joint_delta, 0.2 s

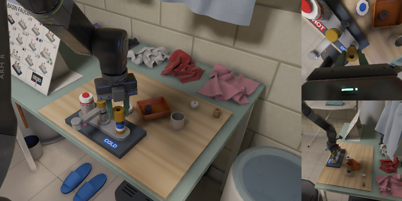R joints -29 41 96 0 43 -29, 488 167 124, 0 0 -100, 85 -52 0, 37. Torso joints 484. Base. Camera 119 -284 619, 59 52 -61, 66 -75 1

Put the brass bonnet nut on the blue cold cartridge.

R500510501500489500485 B500500500
